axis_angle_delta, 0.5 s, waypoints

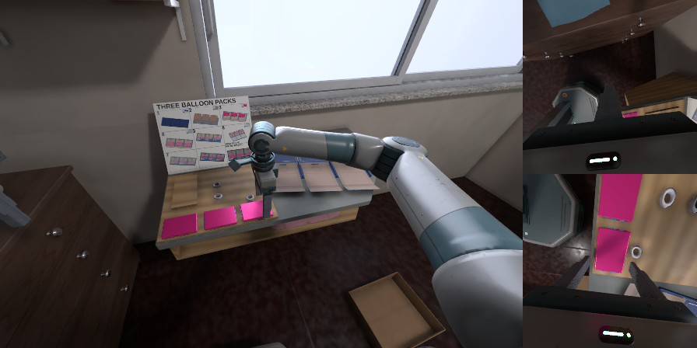R 574 -88 44, 0 -1 -100, 100 9 0, 94. L 468 468 212, 0 0 -100, 100 0 0, 0. Base. Head -9 40. Camera 139 -12 558, 75 -12 -65, -16 -99 0

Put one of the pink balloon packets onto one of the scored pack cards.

right position: 0.0 -0.3 -2.0; rotation: 1.00 -0.05 0.00 0.4
left rotation: -1.00 -0.04 -0.04 0.1
base: 0.0 0.0 0.0
